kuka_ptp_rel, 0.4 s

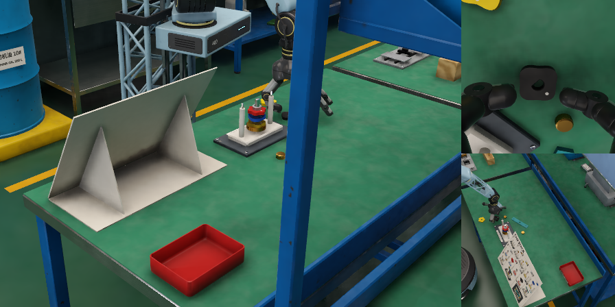R joints 49 32 25 122 -23 30 -37, 543 -239 874, 2 3 -100, 87 49 3, 46, tips 0 -35 158, 30 126 155, 0 33 160, -30 117 163. Torso joints 484. Base. Camera 1174 -1846 1640, -41 78 -47, 88 47 2

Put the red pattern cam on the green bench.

PTP_REL {A1 6.84, A2 -4.46, A3 1.99, A4 -3.88, A5 5.32, A6 7.58, A7 -4.63}
GRIP(48.8)
SET_ring({ring_x 0.0, ring_y 4.1, ring_z -2.9})
